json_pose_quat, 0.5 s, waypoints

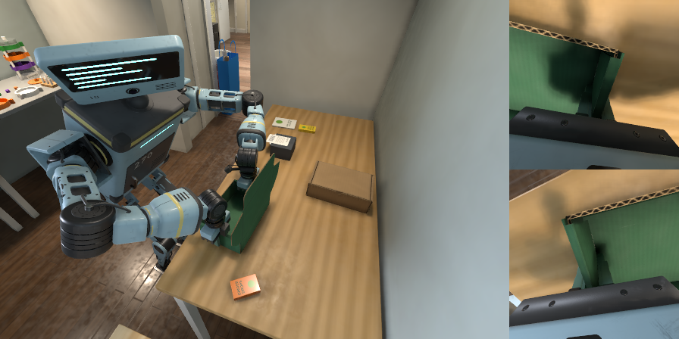R 500 -146 16, 0 1 -100, 2 100 1, 13. L 504 97 18, 3 0 -100, 2 100 0, 9. Base. Camera 811 -509 780, -32 67 -67, 90 43 1
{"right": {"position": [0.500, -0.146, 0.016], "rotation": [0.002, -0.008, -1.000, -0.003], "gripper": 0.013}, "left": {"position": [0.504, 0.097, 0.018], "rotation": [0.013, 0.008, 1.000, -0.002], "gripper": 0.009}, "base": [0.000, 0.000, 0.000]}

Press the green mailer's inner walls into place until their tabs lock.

{"right": {"position": [0.500, -0.148, 0.025], "rotation": [0.003, -0.008, -1.000, -0.003], "gripper": 0.012}, "left": {"position": [0.503, 0.098, 0.012], "rotation": [0.013, 0.007, 1.000, -0.001], "gripper": 0.000}}
